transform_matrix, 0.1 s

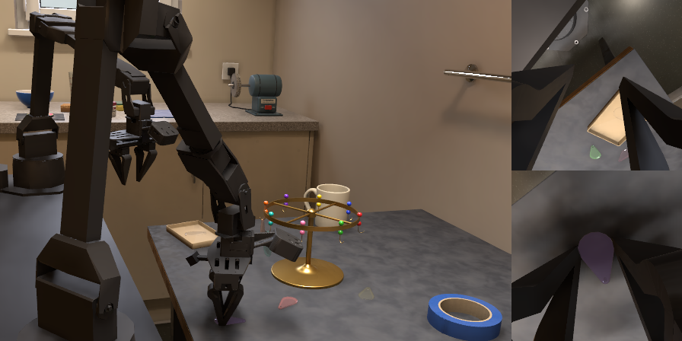R 297 -304 13, -1 0 -100, 36 93 0, 27. L 237 125 129, -3 7 -100, 87 49 1, 38. Camera 11 -1043 436, 39 89 -23, 92 -40 5
right matrix: -0.934 0.358 -0.009 0.297 0.358 0.934 0.001 -0.304 0.009 -0.002 -1.000 0.013; gripper: 0.027
left matrix: -0.493 0.869 -0.031 0.237 0.867 0.494 0.069 0.125 0.075 0.007 -0.997 0.129; gripper: 0.038

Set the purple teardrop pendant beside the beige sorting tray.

right matrix: -0.934 0.358 -0.009 0.296 0.358 0.934 0.001 -0.304 0.009 -0.002 -1.000 0.013; gripper: 0.026
left matrix: -0.493 0.870 -0.031 0.237 0.867 0.494 0.070 0.125 0.076 0.007 -0.997 0.129
